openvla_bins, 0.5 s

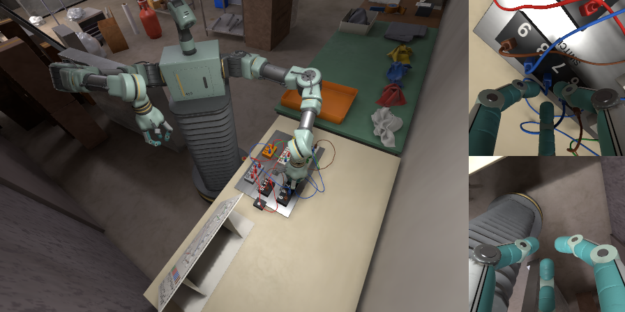R -288 -68 826, 10 59 80, -99 11 5, 23, tips 0 -19 146, 17 9 147, -17 10 147. L 265 115 939, 13 60 79, -67 -53 52, 19, tips 0 17 146, 15 -9 146, -15 -9 146. Base. Camera 947, -10 -59 -80

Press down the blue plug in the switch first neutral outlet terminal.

128 128 128 128 128 128 41 128 128 128 128 128 128 128 128 128 128 131 133 128 128 128 32 128 126 128 126 128 128 130 129 128 128 128 128
